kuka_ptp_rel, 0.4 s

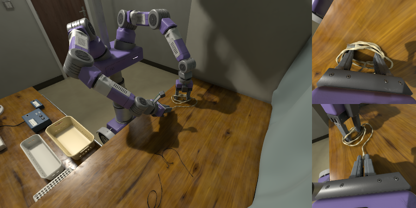R joints 40 81 39 71 -2 39 73, 572 -98 30, 22 81 -54, 97 -26 0, 10. L joints -15 79 -15 59 -6 47 -39, 577 53 12, 0 0 -100, 81 58 0, 59. Torso joints 343. Camera 867 -600 579, -45 59 -66, 80 61 0

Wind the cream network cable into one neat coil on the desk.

R: PTP_REL {A1 1.16, A2 -1.01, A3 -0.19, A4 0.68, A5 -0.08, A6 0.50, A7 -0.59}
R: GRIP(0.5)
L: PTP_REL {A1 0.96, A2 -0.32, A3 2.23, A4 0.19, A5 -3.34, A6 0.10, A7 -9.51}
L: GRIP(61.5)
